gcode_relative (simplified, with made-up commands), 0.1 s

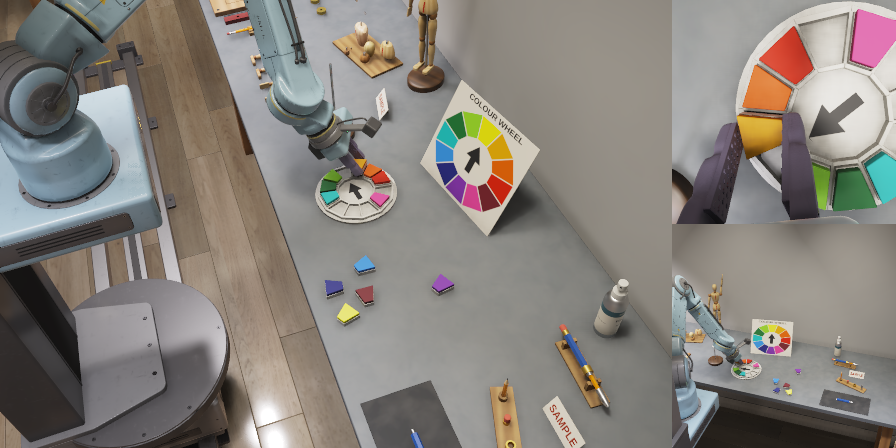R 544 -55 684, 45 -21 -87, -43 -90 -1, 29. Camera 271 -939 1576, 16 64 -75, 95 -32 -7

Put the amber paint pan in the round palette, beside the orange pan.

G91 G1 X0.3 Y0.0 Z-2.2 A0.0 B0.0 C0.0 S24.0
